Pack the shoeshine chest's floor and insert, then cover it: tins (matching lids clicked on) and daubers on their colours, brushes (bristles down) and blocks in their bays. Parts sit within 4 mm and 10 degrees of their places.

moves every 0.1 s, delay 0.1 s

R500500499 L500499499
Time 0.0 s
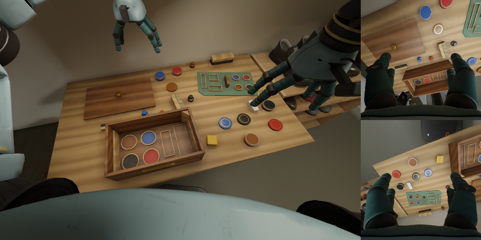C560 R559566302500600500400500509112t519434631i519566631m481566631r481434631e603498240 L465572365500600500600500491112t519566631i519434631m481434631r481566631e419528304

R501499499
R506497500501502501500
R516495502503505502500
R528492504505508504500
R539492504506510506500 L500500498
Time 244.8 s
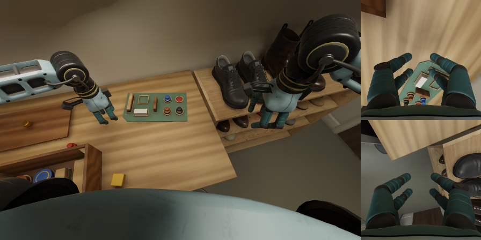C560 R558590304500600500509500600038t518473631i519527631m481527631r481474631e620552263 L427617322500600501448499585034t519525631i519475631m481475631r481525631e377545270

L443498466499463500500
L444499466499465501500
L447502469499469501500
L452504472499474501500
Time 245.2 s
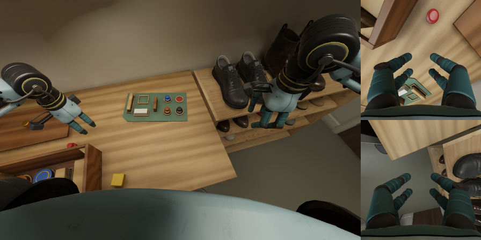C560 R558590304500600500509500600038t518473631i519527631m481527631r481474631e620552263 L408616311501600501417500555034t519525631i519475631m481475631r481525631e372555246

L461508476499481501500
L470511481500486501500
L481517488500492501500
L490521493500495501500
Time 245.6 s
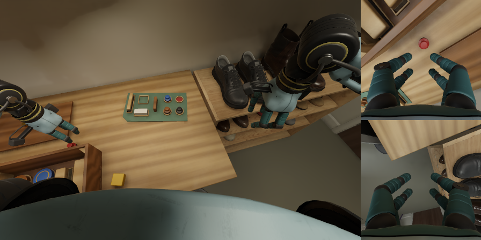C560 R558590304500600500509500600038t518473631i519527631m481527631r481474631e620552263 L394620303500600500406500534034t519525631i519475631m481475631r481525631e374560229

L496520497
L499516499
L500509499500500500500
hold
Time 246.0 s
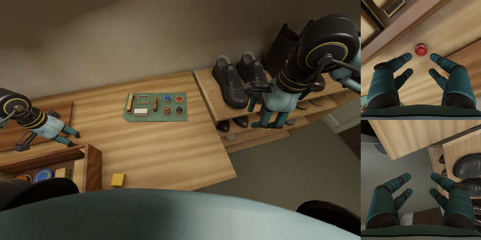C560 R558590304501600500509500600038t518473631i519527631m481527631r481474631e620552263 L393626303500600500405500532034t519525631i519475631m481475631r481525631e374559229

hold
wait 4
L501499500
hold
hold
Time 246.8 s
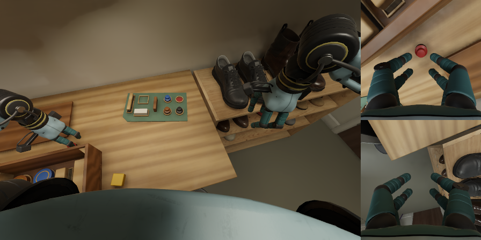C560 R558590304501600500509500600038t518473631i519527631m481527631r481473631e620552263 L393627303500600500405500532034t519525631i519475631m481475631r481525631e374559230

hold
L501501499
L501504499e500502500
L500508499e500502501
L500511499e500502503
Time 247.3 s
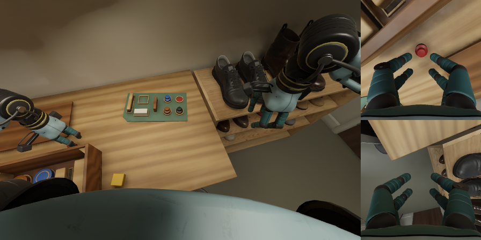C560 R558590304501600500509500600038t518473631i519527631m481527631r481474631e620552263 L393627303500600500405500532034t519525631i519475631m481475631r481525631e374559230

L500511500
L501510499
hold
hold
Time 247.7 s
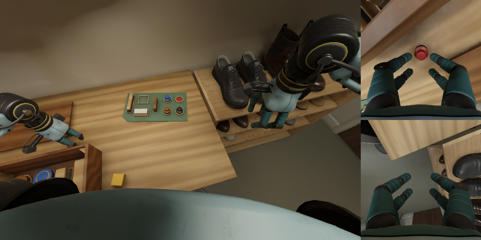C560 R558590304501600500509500600038t518473631i519527631m481527631r481474631e620552263 L393631303500600500405500532034t519525631i519475631m481475631r481525631e374559231

L500500499
hold
hold
Lt500489500i500511500m500511500r500489500
L501500500t500498500i500505499m500504499r500495499
